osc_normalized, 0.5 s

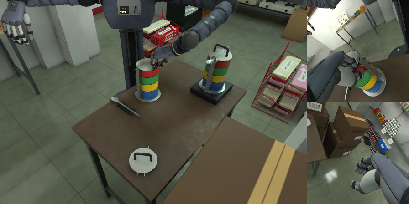R 460 -410 352, -1 0 -100, 99 -15 -1, 26, tips 15 26 125, 21 68 126, 5 67 125, -13 68 121, -28 69 110. L 436 125 169, -8 -17 -98, 42 89 -19, 0, tips 19 -44 123, 21 -57 126, 4 -50 123, -12 -49 121, -27 -53 109. Camera 1277 12 734, -72 8 -69, 10 99 0

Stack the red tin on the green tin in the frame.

[0.000, 0.000, 0.000, 0.000, 0.000, 0.000, 0.46, 0.000, 0.000, 0.000, 0.000, 0.000, 0.000, 0.000, 0.000, 0.000, 0.000, 0.000, 0.000, 0.000, 0.000, 0.000, -0.001, -0.002, 0.011, 0.000, 0.000, 0.000, 0.96, 0.048, 0.233, 0.129, 0.014, -0.200, 0.090, -0.008, -0.083, 0.039, -0.004, -0.042, 0.008, 0.001, -0.023, 0.005]
